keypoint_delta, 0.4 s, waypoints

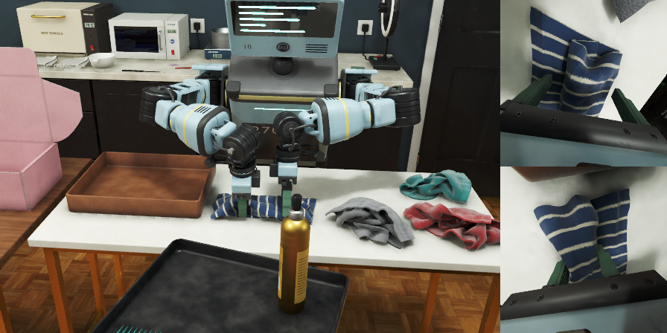R -14 655 1142, 2 97 23, 5 -23 97, 43. L 99 644 1136, 0 99 -14, -4 -14 -99, 106. Base. Camera 1477, 0 43 90, 100 -1 0

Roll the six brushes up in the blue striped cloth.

R500500501500499502499502494 L500512480501523541501479543 B500500500
